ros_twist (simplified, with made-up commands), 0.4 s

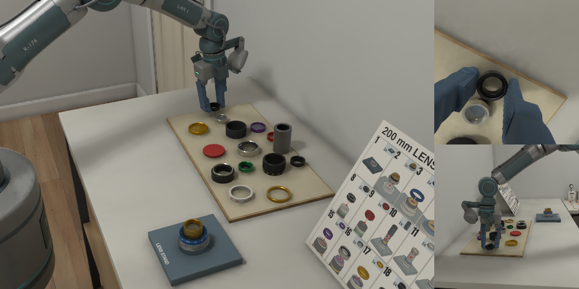R 721 230 38, 11 2 -99, 98 18 11, 36. Base. Camera 172 -1038 757, 33 78 -53, 92 -40 0

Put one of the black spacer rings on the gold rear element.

twist: {linear: {x: -0.058, y: -0.109, z: 0.136}, angular: {x: 0.00, y: 0.00, z: 0.00}}
gripper: {position: 0.024}
cmd_vel: {linear: {x: 0.000, y: 0.000}, angular: {z: 0.000}}
